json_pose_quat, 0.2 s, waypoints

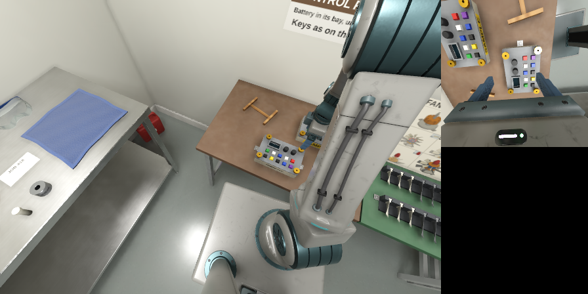R 441 -24 193, 1 0 -100, -99 12 -1, 90. Base. Camera -15 172 785, 45 16 -88, 33 -94 0
{"arm": {"position": [0.441, -0.024, 0.193], "rotation": [0.003, -0.663, 0.749, -0.001], "gripper": 0.090}, "base": [0.000, 0.000, 0.000]}

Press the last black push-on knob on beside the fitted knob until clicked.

{"arm": {"position": [0.442, -0.025, 0.212], "rotation": [0.001, -0.663, 0.748, -0.001]}}
